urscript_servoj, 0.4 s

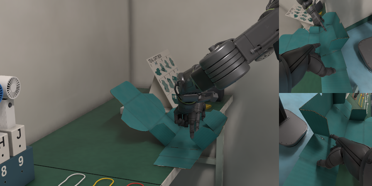R joints 35 43 -67 96 60 -64 -37, 415 -176 818, -4 -36 -93, 12 93 -36, 45, tips 17 17 106, 30 119 82, 4 30 61, -8 28 56, -17 28 52. L joints 48 62 -85 120 57 -43 -4, 371 164 885, -4 12 -99, -41 90 12, 50, tips 20 -12 105, 22 -120 82, 4 -30 61, -7 -28 56, -16 -28 53. Torso joints 829. Base. Camera -2 1522 1369, 36 -90 -24, -93 -37 -1
servoj([0.6191, 0.7571, -1.1611, 1.6780, 1.0499, -1.1203, -0.6453]) # right
rq_move(111) # right
set_thumb([0.017, 0.017, 0.106]) # right
set_index([0.030, 0.119, 0.082]) # right
set_middle([0.004, 0.030, 0.061]) # right
set_ring([-0.008, 0.028, 0.056]) # right
set_little([-0.017, 0.028, 0.052]) # right
servoj([0.8340, 1.0754, -1.4840, 2.0861, 0.9918, -0.7430, -0.0703]) # left
rq_move(97) # left
set_thumb([0.020, -0.012, 0.105]) # left
set_index([0.022, -0.120, 0.082]) # left
set_middle([0.004, -0.030, 0.061]) # left
set_ring([-0.007, -0.028, 0.056]) # left
set_little([-0.016, -0.028, 0.053]) # left
set_torso([0.829])
set_base([0.000, 0.000, 0.0000])

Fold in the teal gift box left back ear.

servoj([0.6229, 0.7496, -1.1674, 1.6710, 1.0374, -1.1308, -0.6389]) # right
rq_move(114) # right
set_thumb([0.019, 0.019, 0.105]) # right
set_index([0.010, 0.121, 0.079]) # right
set_ring([-0.008, 0.027, 0.057]) # right
set_little([-0.016, 0.028, 0.053]) # right
servoj([0.7682, 1.1784, -1.4274, 2.2617, 0.8227, -0.7437, 0.2034]) # left
rq_move(93) # left
set_index([0.023, -0.123, 0.080]) # left
set_ring([-0.008, -0.028, 0.056]) # left
set_base([0.000, 0.000, -0.0001])
